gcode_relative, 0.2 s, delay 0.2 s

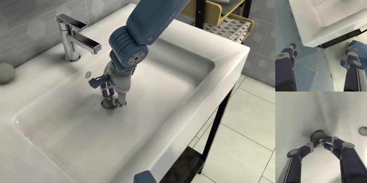R 653 -302 31, 25 -23 -94, 49 -80 33, 14, tips 0 -16 145, 12 16 146, -12 15 145. L 597 128 204, 36 -35 -86, -89 -41 -21, 126, tips 0 75 145, 12 -74 147, -12 -74 147. Camera 587 216 580, -2 -70 -72, -100 3 -1

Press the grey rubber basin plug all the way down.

T1 G91 G1 X-9.1 Y5.9 Z3.8 A0.0 B0.0 C0.0 S29.3
